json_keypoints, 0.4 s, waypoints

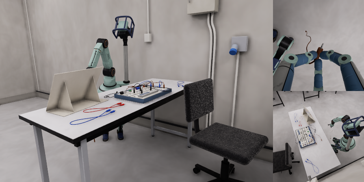R 350 -214 679, 6 -15 -99, 5 -99 15, 8, tips 0 -12 145, 9 6 145, -12 7 145. Base. Camera 2370 63 1174, -97 11 -23, 12 99 -3
{"arm": {"points": [342.6, -195.5, 797.8, 349.5, -199.5, 677.3, 351.0, -227.6, 681.7], "thumb": [0.0, -11.7, 144.9], "index": [9.2, 6.4, 144.8], "middle": [-12.2, 6.6, 145.0]}, "base": [0.0, 0.0, 0.000]}

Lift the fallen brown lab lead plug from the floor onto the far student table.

{"arm": {"points": [344.5, -192.4, 829.9, 359.1, -204.0, 711.0, 358.9, -223.6, 714.5], "thumb": [0.0, 3.6, 136.1], "index": [4.3, -7.4, 138.7], "middle": [-7.2, -5.2, 139.8]}, "base": [0.1, 0.0, 0.000]}
